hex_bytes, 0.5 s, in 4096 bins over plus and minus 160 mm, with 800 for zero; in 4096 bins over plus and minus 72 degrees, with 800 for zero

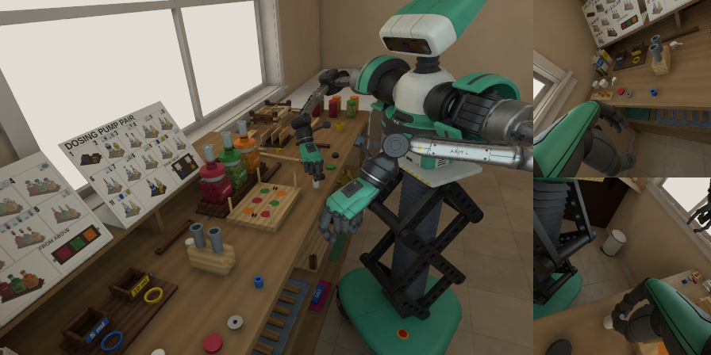R 132 613 1079, -1 100 1, 26 1 -96, 0, tips 15 38 124, 24 48 125, 7 59 126, -9 40 62, -21 39 56. L 122 464 557, 1 100 1, 96 -1 27, 38, tips 15 -20 125, 24 -73 125, 7 -73 126, -10 -40 66, -21 -39 60. Base. Camera 670, -5 48 87, 99 10 0

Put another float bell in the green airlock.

75379E2E87F780592FFFF80080C8028008008008008008007FA8047E27FB8077E680080080080080080099E800800800800800800800800800800800800800800800800800800
